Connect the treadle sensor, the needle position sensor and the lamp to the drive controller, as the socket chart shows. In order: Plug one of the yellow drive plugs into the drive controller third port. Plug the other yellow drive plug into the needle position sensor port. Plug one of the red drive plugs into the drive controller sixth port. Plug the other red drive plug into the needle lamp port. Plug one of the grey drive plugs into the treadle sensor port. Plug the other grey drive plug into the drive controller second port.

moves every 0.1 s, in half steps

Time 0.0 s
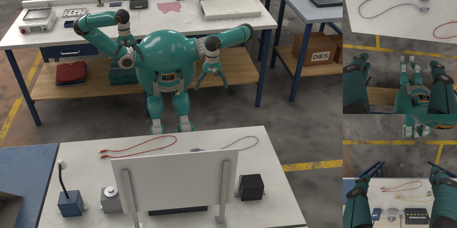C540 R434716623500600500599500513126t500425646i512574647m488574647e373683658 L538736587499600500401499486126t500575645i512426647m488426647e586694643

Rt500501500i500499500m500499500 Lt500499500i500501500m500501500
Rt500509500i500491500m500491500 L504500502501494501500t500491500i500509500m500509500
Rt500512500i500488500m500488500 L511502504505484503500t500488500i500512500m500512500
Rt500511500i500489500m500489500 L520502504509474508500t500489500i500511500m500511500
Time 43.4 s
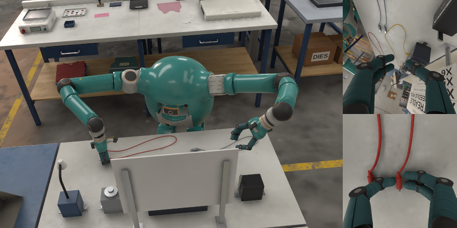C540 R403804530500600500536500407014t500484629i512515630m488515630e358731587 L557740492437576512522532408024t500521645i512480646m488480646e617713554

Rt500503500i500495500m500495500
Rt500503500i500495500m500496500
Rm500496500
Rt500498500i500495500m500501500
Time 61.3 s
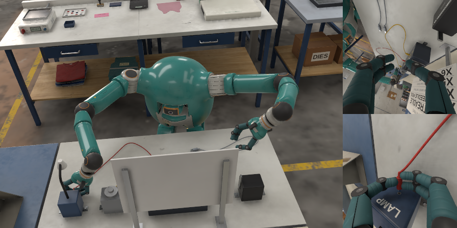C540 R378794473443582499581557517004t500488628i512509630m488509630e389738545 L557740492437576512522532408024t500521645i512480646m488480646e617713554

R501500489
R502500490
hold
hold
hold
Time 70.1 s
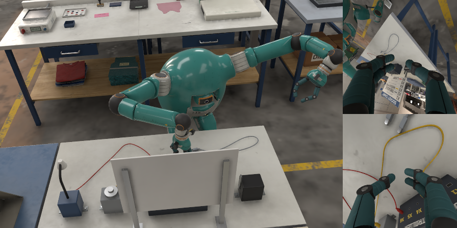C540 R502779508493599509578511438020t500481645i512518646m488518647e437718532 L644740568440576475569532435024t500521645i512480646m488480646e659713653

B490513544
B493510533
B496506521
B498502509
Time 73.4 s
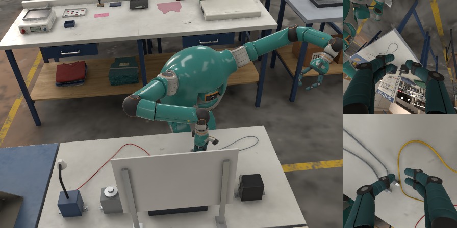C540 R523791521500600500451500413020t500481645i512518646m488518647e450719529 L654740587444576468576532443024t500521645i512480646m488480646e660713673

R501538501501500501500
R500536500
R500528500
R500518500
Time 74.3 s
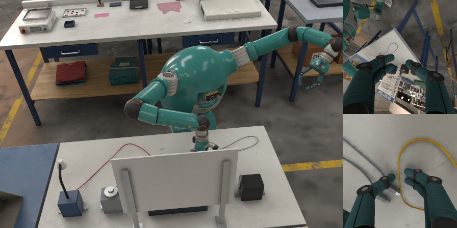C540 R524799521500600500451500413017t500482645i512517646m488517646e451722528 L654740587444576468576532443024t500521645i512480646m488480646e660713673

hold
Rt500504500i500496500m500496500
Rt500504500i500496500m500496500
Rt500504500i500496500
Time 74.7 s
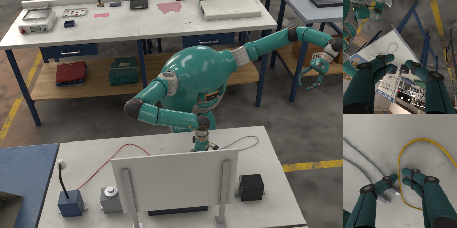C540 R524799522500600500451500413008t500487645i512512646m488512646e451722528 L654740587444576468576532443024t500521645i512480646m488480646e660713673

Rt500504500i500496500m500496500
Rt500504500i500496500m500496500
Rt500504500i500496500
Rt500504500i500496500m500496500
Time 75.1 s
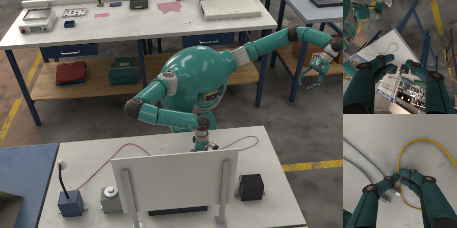C540 R524799522500600500451500413000t500491645i512507646m488508646e451722528 L654740587444576468576532443024t500521645i512480646m488480646e660713673

Rt500504500i500496500m500496500
Rt500504500i500496500
Rt500504500i500496500m500496500
Rt500504500i500495500m500496500
Rt500505500m500495500
Rt500502499i500498499m500499499
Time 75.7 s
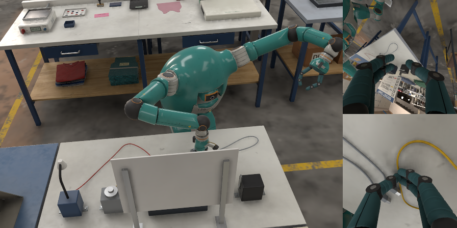C540 R524799522500600500451500413000t500495646i512504647m488504647e451722528 L654740587444576468576532443024t500521645i512480646m488480646e660713673

Rt500513493i500490495m500490495
Rt500523486i500481490m500482490
Rt500529481i500477486m500477487
Rt500526482i500478487
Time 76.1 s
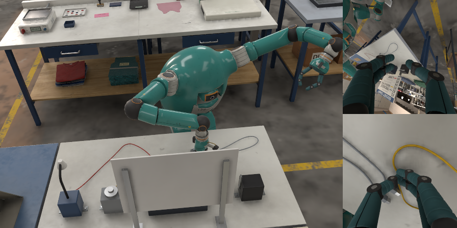C540 R524799522500600500451500413000t500499644i512501646m488502646e451722528 L654740587444576468576532443024t500521645i512480646m488480646e660713673

Rt500525483
hold
hold
R500490500
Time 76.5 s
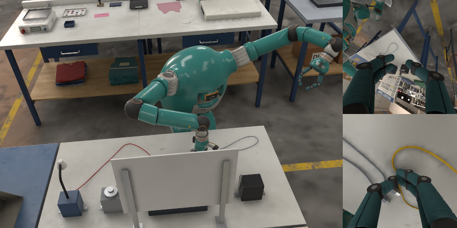C540 R524799522500600501451500413000t500499644i512500646m488501645e451722528 L654740587444576468576532443024t500521645i512480646m488480646e660713673

R497478497
R491470484
R482470471
R474480456499500499500
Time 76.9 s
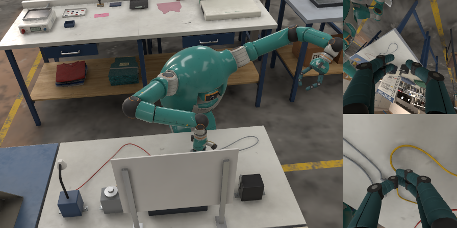C540 R521793517500600500451500413000t500500644i512499645m488501645e449720529 L654740587444576468576532443024t500521645i512480646m488480646e660713673

R472494450
R476510455
R481518463
R489522478
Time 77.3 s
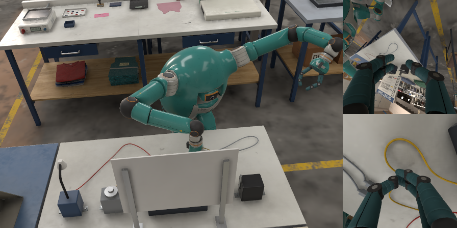C540 R516795508500600500451500413000t500500644i512499645m488501645e446722531 L654740587444576468576532443024t500521645i512480646m488480646e660713673

R495520491
R499512499
R500504500
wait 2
Rt500520486i500484490m500484490
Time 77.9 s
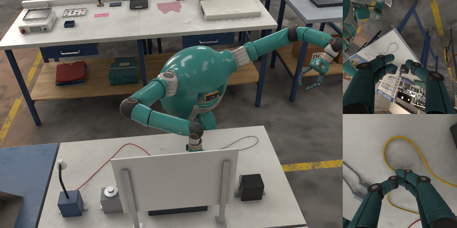C540 R516798507500600500451500413000t500500644i512499645m488501645e446723530 L654740587444576468576532443024t500521645i512480646m488480646e660713673

Rt500505495i500498497m500497497
Rt500486501i500514501m500513501
Rt500480502i500519501m500517501
Rt500479504i500520503
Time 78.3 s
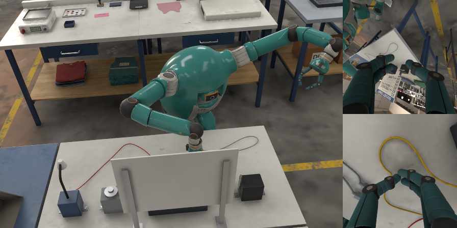C540 R516798507500600500451500413005t500488644i512509645m488513646e446723530 L654740587444576468576532443024t500521645i512480646m488480646e660713673

Rt500485503i500516503m500510501
Rt500495501
Ri500502500
hold
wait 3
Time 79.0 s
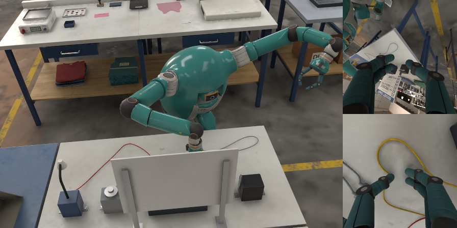C540 R516798507500600500451500413023t500479646i512519646m488519646e446723530 L654740587444576468576532443024t500521645i512480646m488480646e660713673

R500494500e501492501
R500484500e500490503
R500472500e498488504
R500464500
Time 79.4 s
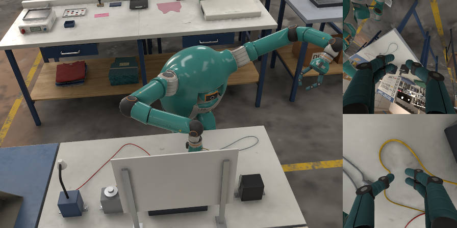C540 R516793507500600500451500413023t500479646i512519646m488519646e446721531 L654740587444576468576532443024t500521645i512480646m488480646e660713673

R500466500
R500474500
R500482500
hold
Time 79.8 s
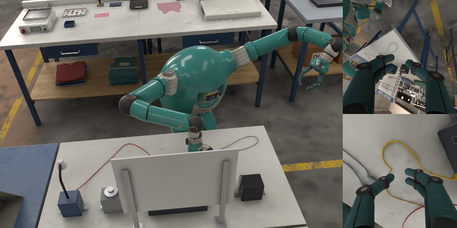C540 R516788507500600500451500413023t500479646i512519646m488519646e445719532 L654740587444576468576532443024t500521645i512480646m488480646e660713673

R500498500
hold
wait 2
R502500511500488500500i500501500m500501500
R504502523500472500500
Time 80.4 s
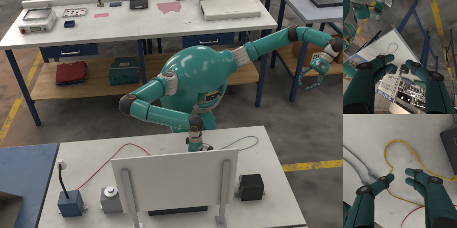C540 R516788509500600500457500410023t500479646i512519646m488520646e445719532 L654740587444576468576532443024t500521645i512480646m488480646e660713673

R505502536500456500500
R506502546500444500500
R507502553499436501500
R508504554499434501500
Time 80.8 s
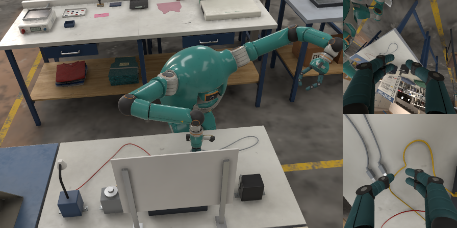C540 R517788519500600499498499400024t500479646i512520646m488520647e444719532 L654740587444576468576532443024t500521645i512480646m488480646e660713673

R507504550501440501500
R507502544501448501500e504494499
R505502533500462500500e501490501
R503500521501474499500
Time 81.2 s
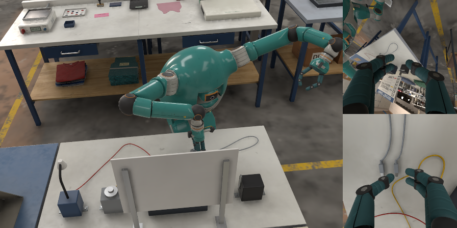C540 R519789528500600499533500406024t500479646i512520646m488520647e445718532 L654740587444576468576532443024t500521645i512480646m488480646e660713673

R501500510501486499500
hold
R501500501
R501500501500500500500
hold
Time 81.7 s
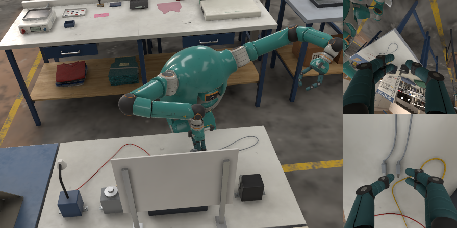C540 R519789529500600500537500407024t500479646i512520646m488520647e445718532 L654740587444576468576532443024t500521645i512480646m488480646e660713673

hold
R501510501
R505520503501502501500
R508530506501504501500
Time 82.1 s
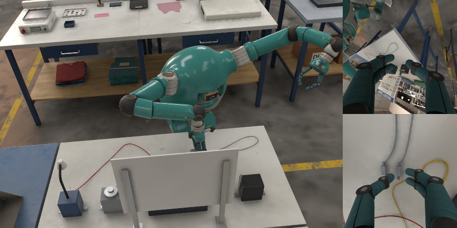C540 R520792529500600500536500407024t500479646i512520646m488520647e446719531 L654740587444576468576532443024t500521645i512480646m488480646e660713673

R508534506500504500500
R504532504
R503526503
R501520501
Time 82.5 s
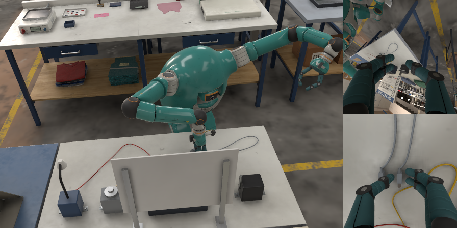C540 R521798530500600500535500406024t500479646i512520646m488520647e448721530 L654740587444576468576532443024t500521645i512480646m488480646e660713673

R500512500
hold
hold
Rt500505500i500495500m500495500
hold
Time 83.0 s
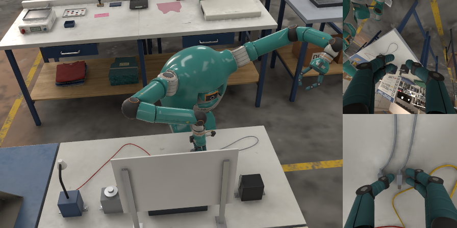C540 R521799530500600500535500406022t500480646i512519646m488520646e448722529 L654740587444576468576532443024t500521645i512480646m488480646e660713673

R499504499t500505500
Rt500505500i500495500m500495500
Rt500505500i500495500m500495500
Rt500505500i500495500m500495500
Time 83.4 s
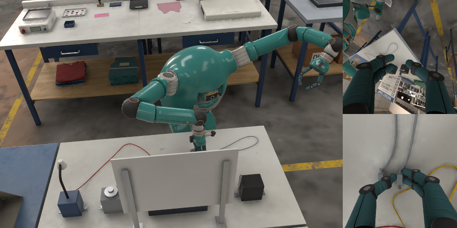C540 R521799530500600500535501406011t500486646i512513647m488513647e448722529 L654740587444576468576532443024t500521645i512480646m488480646e660713673

Rt500505500i500495500m500495500
Rt500502500i500499500m500499500
Rt500513494i500490496m500491496
Rt500524488i500482492m500482492
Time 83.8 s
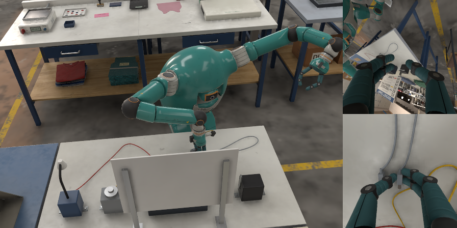C540 R521799530500600500535501406007t500487646i512511647m488511647e448722529 L654740587444576468576532443024t500521645i512480646m488480646e660713673

Rt500530482i500476488m500477488
hold
hold
Rt500528484
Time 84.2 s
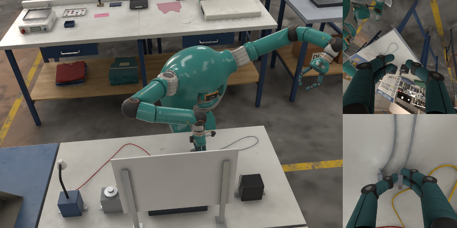C540 R521799530500600500535500406004t500489645i512510646m488511646e448722529 L654740587444576468576532443024t500521645i512480646m488480646e660713673

hold
hold
R499484501500494500500 L490502498
R501462501499484501500 L479504494499500501500
R508440503498466504500 L468506491
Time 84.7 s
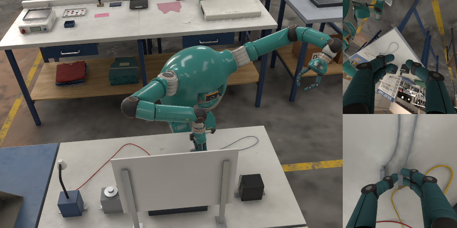C540 R521794530499600499543500410004t500489645i512510647m488511646e448721530 L651741586443576468575532443024t500521645i512480646m488480646e660713673

R519430507497450505500 L459508490497502503500
R532440509494438508500 L454510490496502501500
R539454511491432511500e555478483 L453510489496500501500
R543470513488430511500e562476485 L451510487497500503500
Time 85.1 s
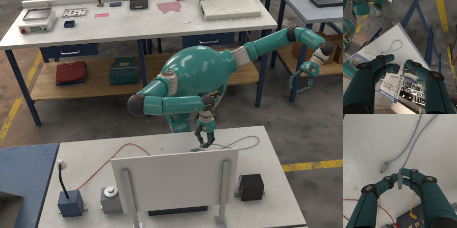C540 R528781532495600492580500440004t500489645i512510647m488511646e456716528 L641743583442575467575532442024t500521645i512480646m488480646e660714675

R544480514487428509500 L451508487497502503500
R546484516487428506500 L451508487496502501500
R547486514484430503500 L450510488496500501500
R547488514483430502500 L450510488497500503500
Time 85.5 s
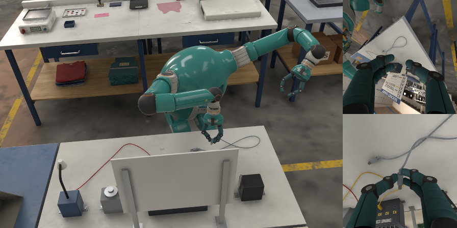C540 R538778535498598479599500490004t500489645i512510647m488511646e467713525 L630745580441573465574531440024t500521645i512480646m488480646e660714675

R546488516483430499500e530490498 L451510487497502503500
R544488517485430498500e518488500 L451510487497502503500
R541488517485430495500 L450510488497500503500
R541488517485428492500 L450510488496500501500
